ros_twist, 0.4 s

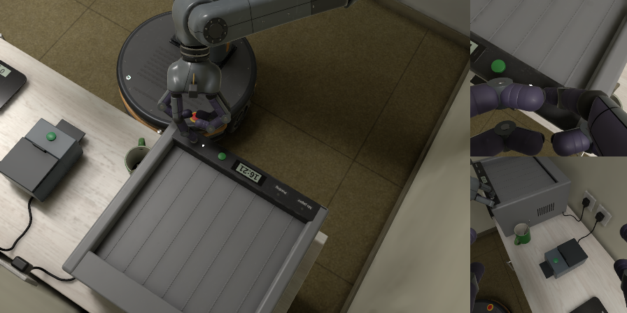R 588 -48 529, 38 69 -61, 88 -47 3, 151, tips 22 -87 176, 22 87 176, -22 87 176, -22 -87 176. L 554 411 261, 51 30 -80, 51 -86 0, 0, tips 0 0 176, 22 -14 130, -22 -14 130, -22 13 130. Camera 935 681 1273, -35 -15 -92, -53 85 6

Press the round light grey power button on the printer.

right_twist: {linear: {x: 0.000, y: 0.000, z: 0.000}, angular: {x: 0.00, y: 0.00, z: 0.00}}
right_gripper: {position: 0.151}
right_thumb: {thumb_x: 0.000, thumb_y: 0.000, thumb_z: 0.000}
right_index: {index_x: 0.000, index_y: 0.000, index_z: 0.000}
right_middle: {middle_x: 0.000, middle_y: 0.000, middle_z: 0.000}
right_ring: {ring_x: 0.000, ring_y: 0.000, ring_z: 0.000}
left_twist: {linear: {x: -0.070, y: -0.039, z: 0.159}, angular: {x: 0.00, y: 0.00, z: 0.00}}
left_gripper: {position: 0.000}
left_thumb: {thumb_x: 0.000, thumb_y: 0.000, thumb_z: 0.000}
left_index: {index_x: 0.000, index_y: 0.000, index_z: 0.000}
left_middle: {middle_x: 0.000, middle_y: 0.000, middle_z: 0.000}
left_ring: {ring_x: 0.000, ring_y: 0.000, ring_z: 0.000}
